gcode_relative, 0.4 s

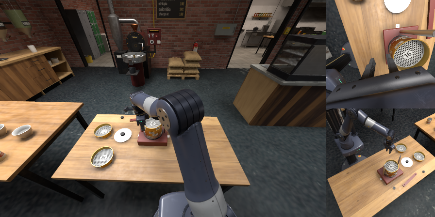R 485 301 272, 0 0 -100, 98 17 0, 34. Base. Camera 26 157 814, 77 2 -64, 3 -100 0

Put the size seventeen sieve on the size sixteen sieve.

G91 G1 X-18.1 Y15.6 Z6.0 A-0.2 B-0.2 C3.6 S33.9
